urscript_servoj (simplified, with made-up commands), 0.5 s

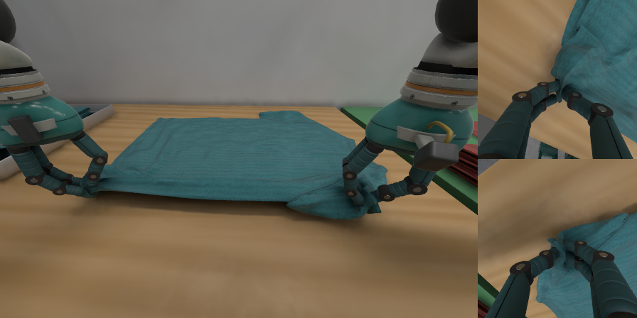R joints 52 76 -58 129 75 -82 16, 323 -269 61, 0 0 -100, 65 76 0, 1, tips 0 -3 145, 12 15 147, -12 15 146. L joints 69 52 -66 94 -102 85 -20, 476 195 55, 0 0 -100, 27 -96 0, 0, tips 0 13 146, 12 -3 147, -12 -6 146. Torso joints 487. Base. Head -14 35. Camera 193 -21 261, 79 -20 -57, -24 -97 0
right: servoj([0.9012, 1.3223, -1.0160, 2.2598, 1.3065, -1.4300, 0.2769])
right: rq_move(253)
right: set_thumb([0.000, -0.003, 0.145])
right: set_index([0.012, 0.015, 0.147])
right: set_middle([-0.012, 0.015, 0.146])
left: servoj([1.2119, 0.9048, -1.1580, 1.6329, -1.7798, 1.4751, -0.3414])
left: rq_move(255)
left: set_thumb([0.000, 0.013, 0.146])
left: set_index([0.012, -0.003, 0.147])
left: set_middle([-0.012, -0.006, 0.146])
set_torso([0.487])
set_base([0.000, 0.000, 0.0000])
set_head([-0.2459, 0.6123])

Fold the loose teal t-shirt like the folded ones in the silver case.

right: servoj([0.9113, 1.3205, -0.9754, 2.2313, 1.3429, -1.4572, 0.5132])
right: rq_move(255)
right: set_thumb([0.000, 0.026, 0.125])
right: set_index([0.012, -0.011, 0.135])
right: set_middle([-0.012, -0.010, 0.135])
left: servoj([1.2271, 0.8839, -1.1393, 1.6010, -1.7791, 1.5051, -0.1067])
left: set_thumb([0.000, -0.019, 0.126])
left: set_index([0.012, 0.022, 0.132])
left: set_middle([-0.012, 0.018, 0.133])
